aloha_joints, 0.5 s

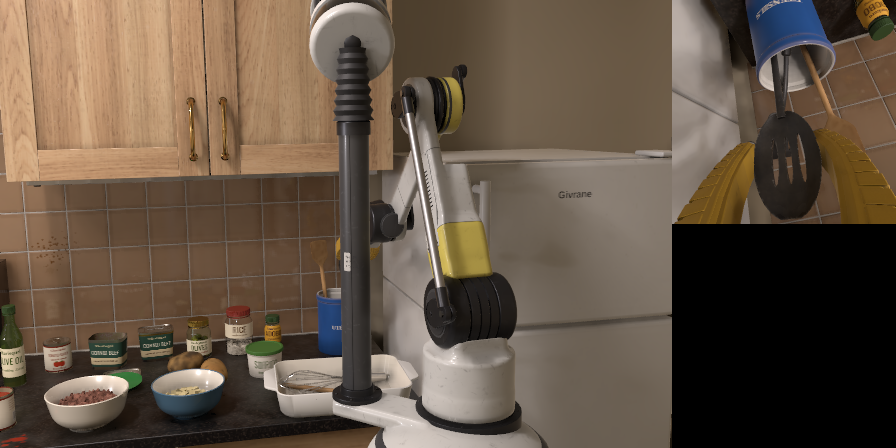R joints -50 25 136 -12 32 17, 520 534 276, 63 58 -51, -65 75 5, 58. Torso joints 230. Camera -989 -427 625, 82 55 -15, 56 -83 -2
[-0.868, 0.444, 2.366, -0.206, 0.551, 0.296, 0.52, 0.230]

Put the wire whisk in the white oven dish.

[-0.867, 0.447, 2.362, -0.206, 0.558, 0.291, 0.65, 0.230]
